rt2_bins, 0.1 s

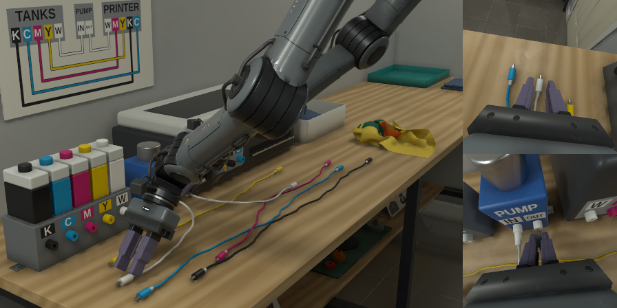R 534 102 62, 64 -1 -77, -1 -100 1, 12. L 416 416 31, 3 64 -76, 100 -5 0, 28. Base. Camera -313 1140 570, 54 -79 -30, -82 -57 0

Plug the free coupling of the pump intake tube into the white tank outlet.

0 130 127 128 128 128 128 255 128 129 125 128 128 128 184 128 128 128
